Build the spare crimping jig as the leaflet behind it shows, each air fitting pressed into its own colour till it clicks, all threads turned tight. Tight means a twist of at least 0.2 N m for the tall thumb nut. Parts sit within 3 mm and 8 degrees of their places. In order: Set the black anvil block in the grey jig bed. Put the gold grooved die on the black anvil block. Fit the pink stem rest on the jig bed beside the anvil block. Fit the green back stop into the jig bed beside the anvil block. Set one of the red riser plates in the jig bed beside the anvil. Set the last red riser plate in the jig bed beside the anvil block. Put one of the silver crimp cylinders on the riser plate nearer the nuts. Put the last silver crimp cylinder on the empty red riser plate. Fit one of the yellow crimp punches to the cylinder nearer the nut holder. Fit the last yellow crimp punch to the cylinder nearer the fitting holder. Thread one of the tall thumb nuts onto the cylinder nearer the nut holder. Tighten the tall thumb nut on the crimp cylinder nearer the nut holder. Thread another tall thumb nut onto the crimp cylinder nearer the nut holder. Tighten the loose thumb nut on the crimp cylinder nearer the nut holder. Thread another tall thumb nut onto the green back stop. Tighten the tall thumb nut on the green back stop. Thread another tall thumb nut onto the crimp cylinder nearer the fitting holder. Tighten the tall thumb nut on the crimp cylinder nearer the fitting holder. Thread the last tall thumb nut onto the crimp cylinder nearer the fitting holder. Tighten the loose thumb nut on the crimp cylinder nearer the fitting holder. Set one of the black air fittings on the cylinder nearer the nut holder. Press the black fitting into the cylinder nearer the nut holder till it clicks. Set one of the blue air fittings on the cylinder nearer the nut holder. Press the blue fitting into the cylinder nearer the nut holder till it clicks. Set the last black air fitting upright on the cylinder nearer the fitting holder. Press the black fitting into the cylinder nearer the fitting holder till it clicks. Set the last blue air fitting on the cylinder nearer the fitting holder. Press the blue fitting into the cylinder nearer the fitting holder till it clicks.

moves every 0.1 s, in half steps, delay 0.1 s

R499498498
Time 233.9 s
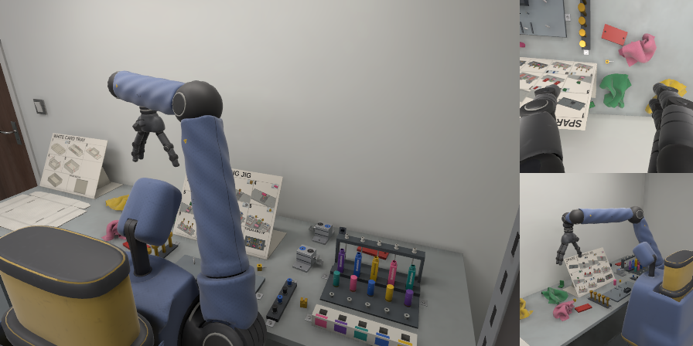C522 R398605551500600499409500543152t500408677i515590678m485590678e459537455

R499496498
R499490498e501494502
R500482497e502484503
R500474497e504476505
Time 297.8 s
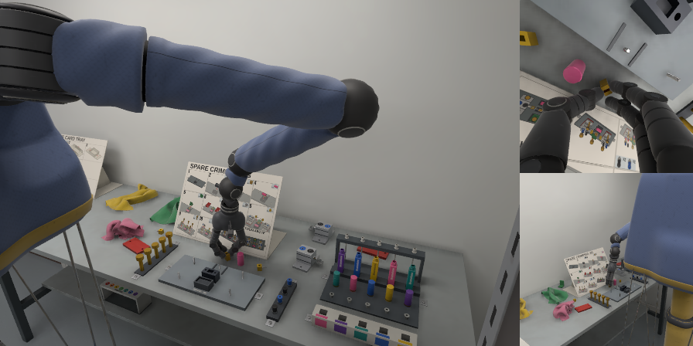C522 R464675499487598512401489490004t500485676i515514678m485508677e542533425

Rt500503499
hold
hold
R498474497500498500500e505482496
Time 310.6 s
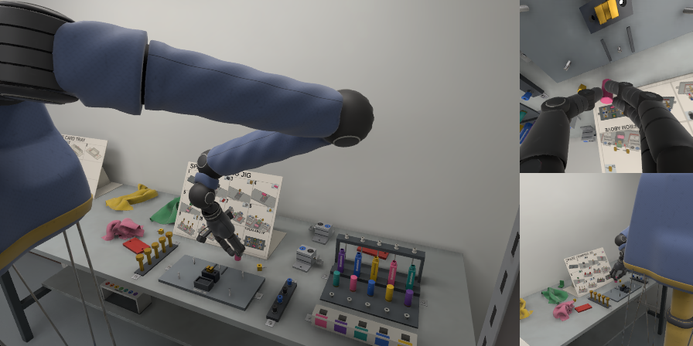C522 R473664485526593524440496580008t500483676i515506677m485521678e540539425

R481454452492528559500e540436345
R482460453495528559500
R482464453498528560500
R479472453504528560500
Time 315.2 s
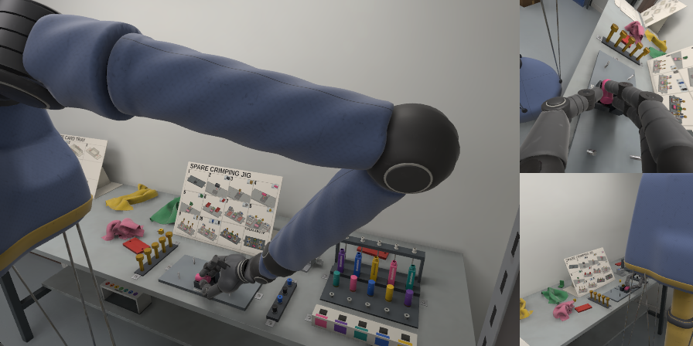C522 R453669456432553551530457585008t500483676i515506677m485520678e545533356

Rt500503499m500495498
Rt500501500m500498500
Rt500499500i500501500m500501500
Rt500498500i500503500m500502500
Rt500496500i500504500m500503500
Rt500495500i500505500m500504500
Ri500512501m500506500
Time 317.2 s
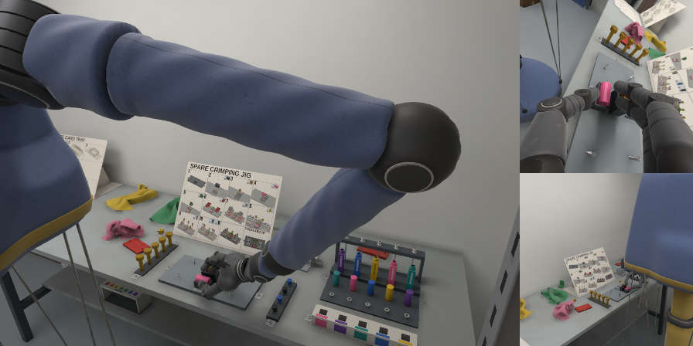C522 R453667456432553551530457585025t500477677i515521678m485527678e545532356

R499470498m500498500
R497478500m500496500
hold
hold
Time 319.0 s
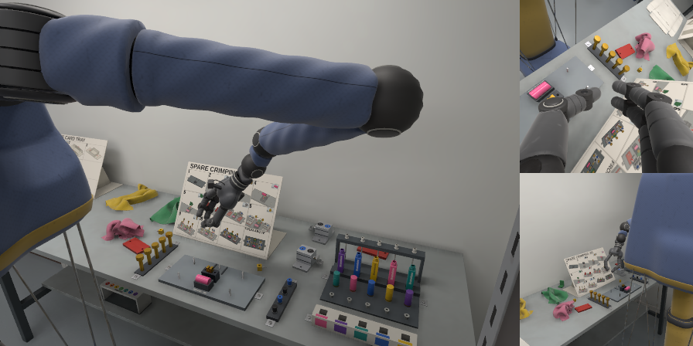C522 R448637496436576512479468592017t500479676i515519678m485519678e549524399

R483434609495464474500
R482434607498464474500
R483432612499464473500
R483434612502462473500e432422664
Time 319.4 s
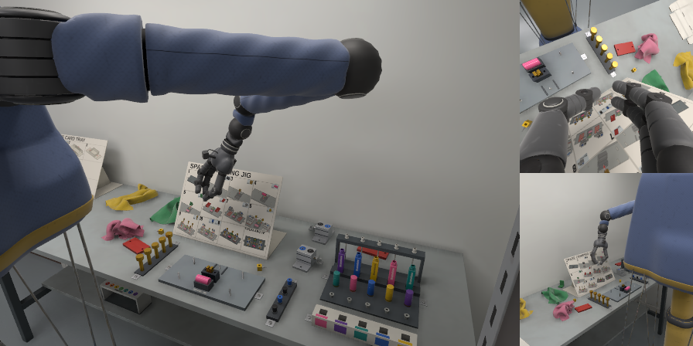C522 R446624519450587495451477584018t500479676i515519678m485520678e542513435

R481432610504462472500e419416653
R479430614505460471500e405414649
R479434614508460471500e397418638
R479438620511458471500e389420628
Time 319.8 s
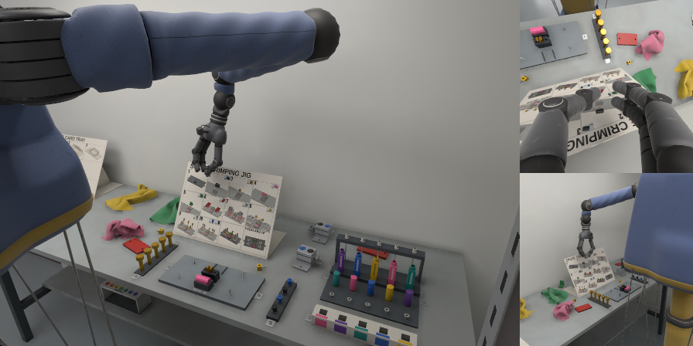C522 R444611542470594486427486567018t500479676i515519678m485520678e526496466

R482456620512456473500e387432615
R486490619512454476500e385462606
R495524618511456479500e394500595
R499558610511458481500e403532584
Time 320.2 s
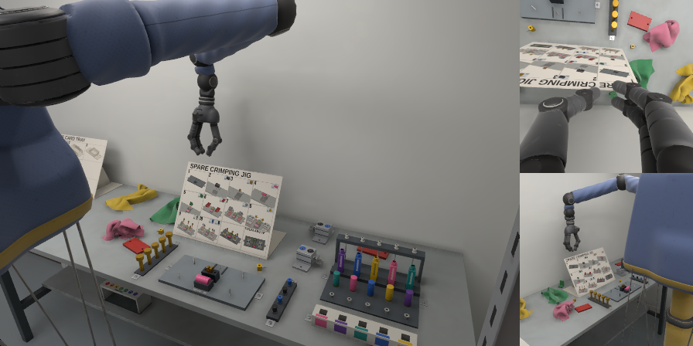C522 R442603567491599488408497540018t500479676i515519678m485520678e503482490

R501592593511462484500e412550573
R501612573509468485500
R498624550509474485500
R493630530509482485500
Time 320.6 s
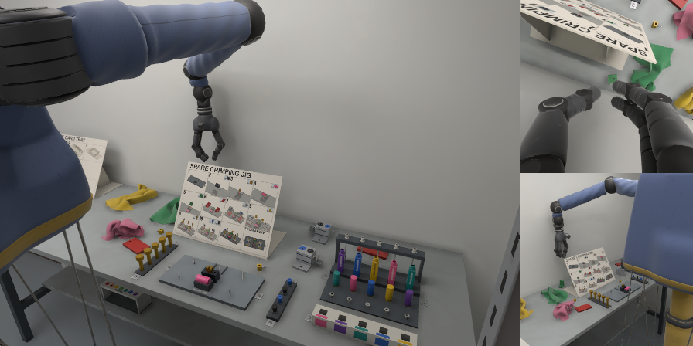C522 R443619588504600492401505514018t500479676i515519678m485520678e484490505

R494620515509488488500
R494606505507492490500e463568521
R493592500505494491500e465562517
R492586496504496492500e469560512
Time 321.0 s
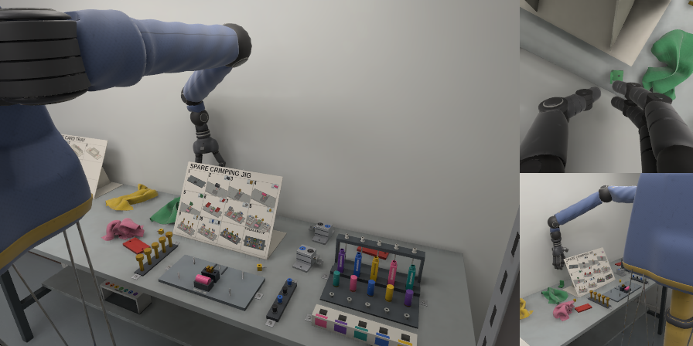C522 R442644592513599497401513504018t500479676i515519678m485520678e475505511

R494576495504498495500e475558510
R498558497e482546503
R496538498e485532504
Re491518502
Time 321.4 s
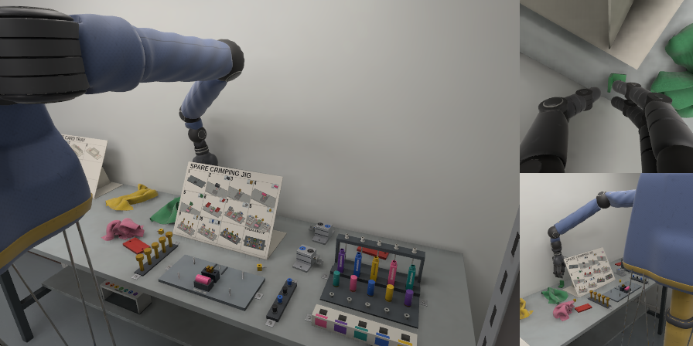C522 R442660592517599498401517503018t500479676i515519678m485520678e470515513

R496502498502500499500
hold
hold
hold
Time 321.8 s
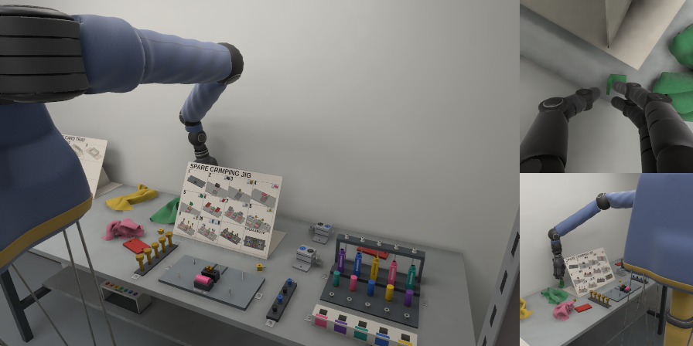C522 R442662592517599499402517503018t500479676i515519678m485520678e470516513

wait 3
R500508497
R500518497
R499526496
R499526498
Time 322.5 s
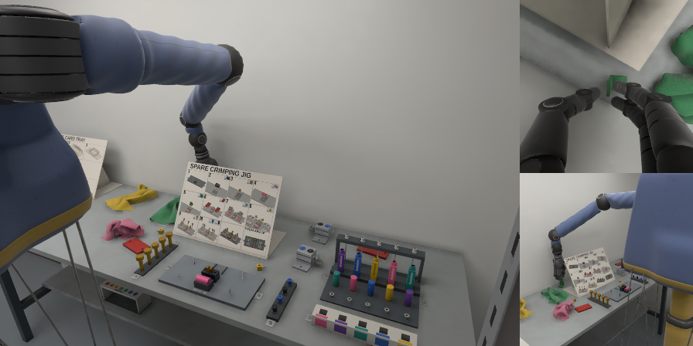C522 R442664592517599499402517503018t500479676i515519678m485520678e469518513

R499522498
R499516498
R499508498
hold
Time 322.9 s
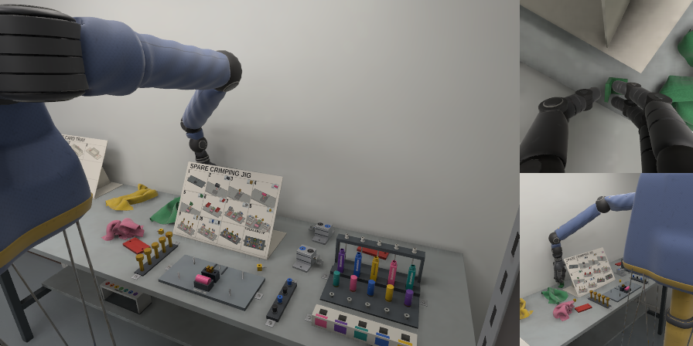C522 R442670592517599499402517503018t500479676i515519678m485520678e468522513

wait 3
Rt500504500i500496500m500496500
Ri500495500m500495500
Rt500505500i500495500
Rt500504500i500495500m500495500
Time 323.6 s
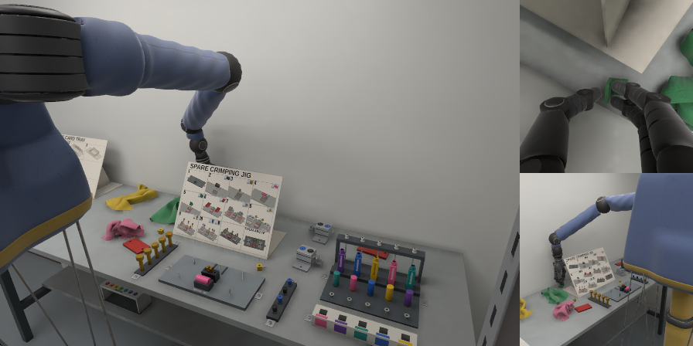C522 R442670592517599499402517503013t500482676i515517678m485517678e468522513

Rt500504500i500495500m500495500
Rt500504500i500495500m500495500
Rt500501500i500499500m500499500
Rt500505498i500496498m500496498
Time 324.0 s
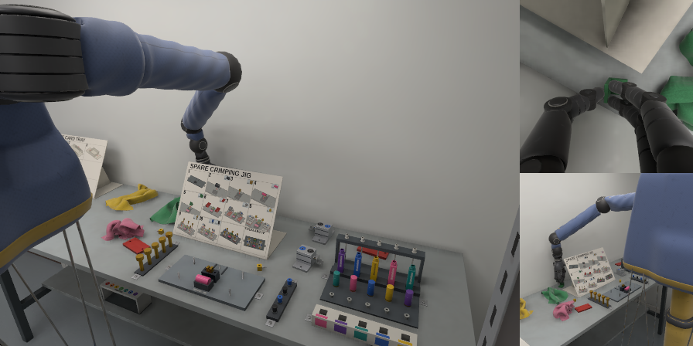C522 R442670592517599499402517503005t500485677i515512679m485513678e468522513

Rt500511495i500492496m500492496
Rt500514493i500489495m500489495
hold
Rt500514494i500489496
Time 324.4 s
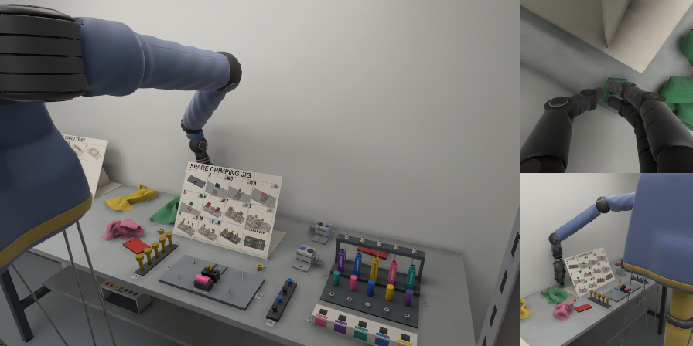C522 R442670592517599499402517503003t500487676i515511678m485512678e468522513

hold
hold
R497472500498500501500
R497444500498504501500
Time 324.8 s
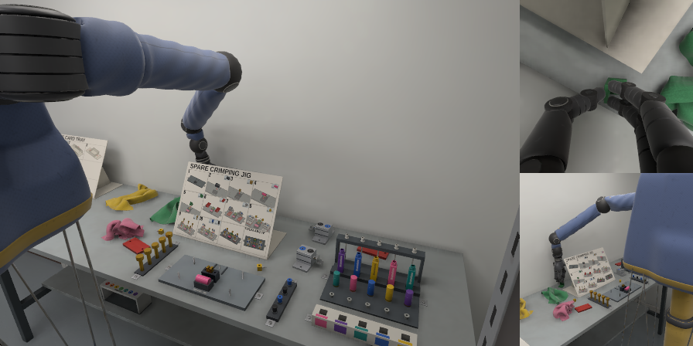C522 R442670592517599499402517503002t500487676i515511678m485512678e468522513

R500414503497512502500e508452501
R500398500495520504500e510448500
R503388500495524504500e515446493
R505388491498526504500e527444492
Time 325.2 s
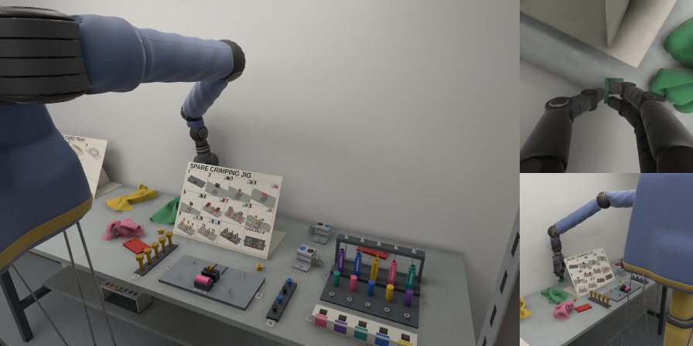C522 R443655592515599496402515510002t500488676i515512678m485512678e472513512

R507382477500530503500
R509370465502534499500
R515368453502538496500t500512495i500488495m500489496
R520370447502540496500e549428462
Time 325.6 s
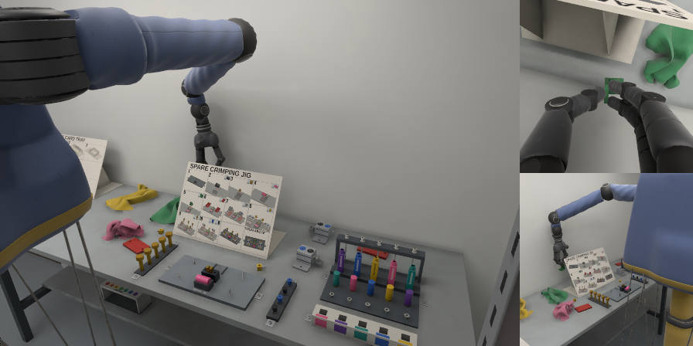C522 R444631588513599494406514531002t500488676i515512678m485512678e482498507

R526370439500542497500e554432456
R530378434499544498500e553432451
R533396424497548500500e544408449
R532420410497550500500e536390442
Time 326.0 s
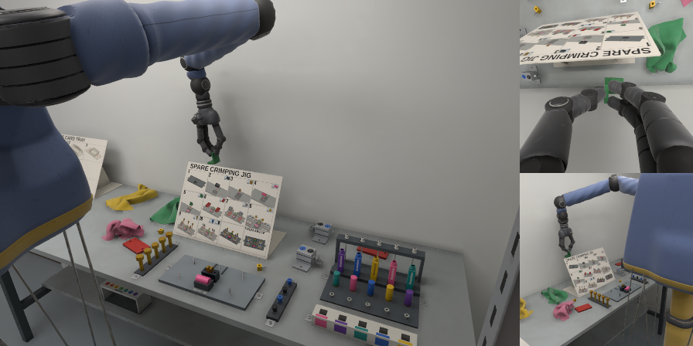C522 R450604576513599493420515558002t500488676i515512678m485512678e494483497

R522452387497548502500e550424434
R511484370497546502500e571478425
R505518362497544502500e576522429
R502540368497542502500e573540434
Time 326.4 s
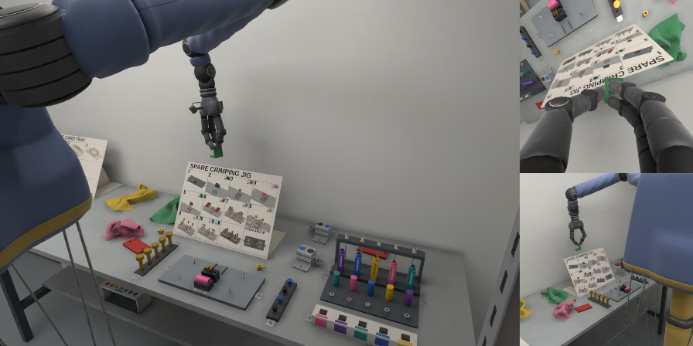C522 R455594554509599489444515581002t500488676i515512678m485512678e506467482

R501560373497542502500e566554439
R501574383498544501500e560564444
R503590389498544501500e557574443
R505594395498544501500e553576444
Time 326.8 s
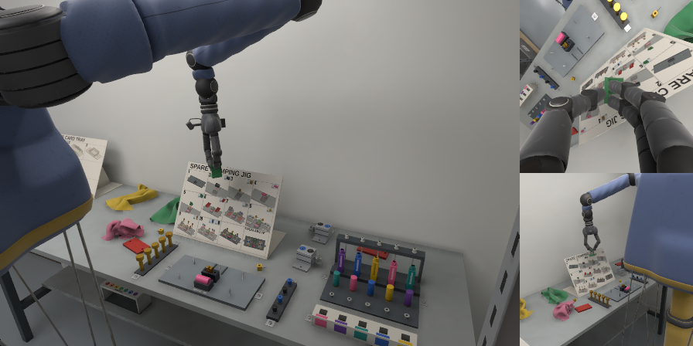C522 R457606527504599486471515595002t500488676i515512678m485512678e521476469

R506598397498544501500e549578442
R505596398498542501500
R500598399500542500500
R499598400500542500500
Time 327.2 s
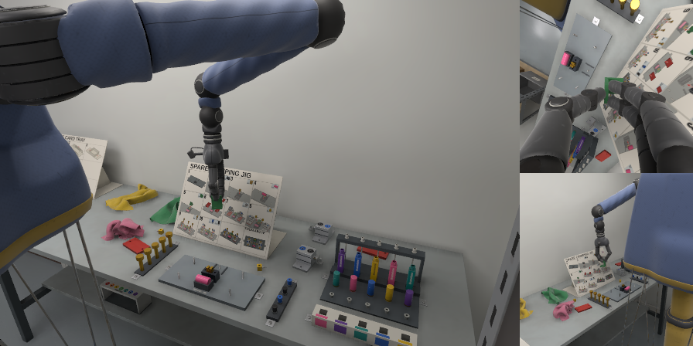C522 R458626506499599484502516599002t500488676i515512678m485512678e531492457

R497598401501540502500e535580430
R496594407501538502500e529574432
R496584422500532500500e523566442
R495572438500526500500e515558453
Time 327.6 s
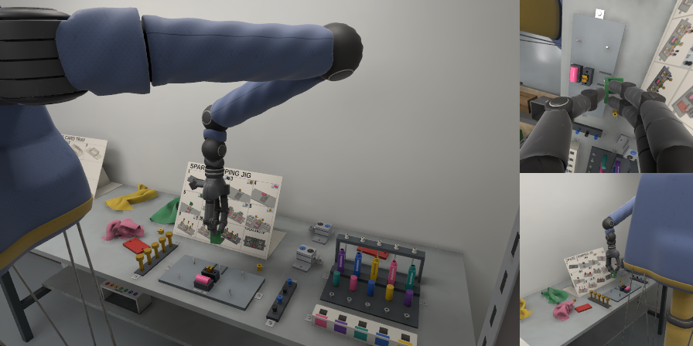C522 R458647485495599485531515594002t500488676i515512678m485512678e538508444

R496556462500516500500e513556457
R497544480e509558463
R498522494e506540472
R497504500502500499500e503516485
